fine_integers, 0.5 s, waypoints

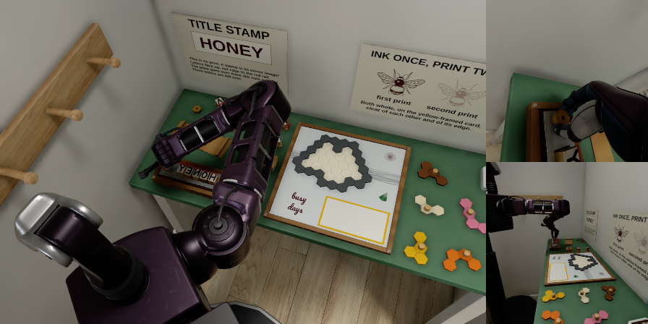R 472 -148 41, 0 0 -100, 100 1 0, 18, tips 13 23 104, 20 54 106, 5 53 105, -8 35 48, -18 35 43. Base. Camera -216 -122 980, 51 -19 -84, -49 -87 -10
47232,-14784,4092,22134,22288,-34,1816,1311,2305,10447,2029,5438,10599,549,5323,10480,-826,3513,4758,-1825,3461,4300,0,0,0

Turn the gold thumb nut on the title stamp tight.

47304,-14747,4152,27150,15635,42,308,1676,3354,10164,1908,4934,10388,549,5025,10480,-838,3441,4828,-1799,3463,4296,-1,-2,8
